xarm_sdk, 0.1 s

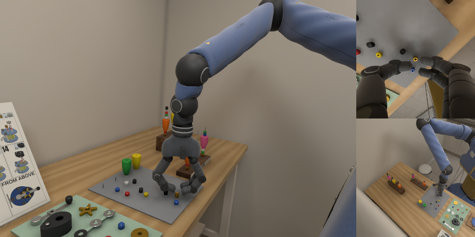R 554 89 28, -1 -1 -100, -45 -89 1, 14, tips 0 -19 159, 15 18 160, -15 18 160. Base. Camera 43 453 393, 81 -55 -22, -54 -84 7
arm.set_servo_cartesian([553.8, 89.3, 27.5, 179.5, 0.2, -26.6])
arm.set_gripper_position(81)
arm.move_thumb(0.0, -19.2, 158.9)
arm.move_index(15.2, 17.8, 160.3)
arm.move_middle(-15.2, 17.6, 159.9)
base.move(0.0, 0.0, 0.0)

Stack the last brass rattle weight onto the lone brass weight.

arm.set_servo_cartesian([554.6, 88.6, 26.7, 179.5, 0.1, -26.3])
arm.set_gripper_position(83)
arm.move_index(15.2, 17.9, 160.2)
arm.move_middle(-15.2, 17.3, 159.8)
base.move(0.0, 0.1, 0.0)
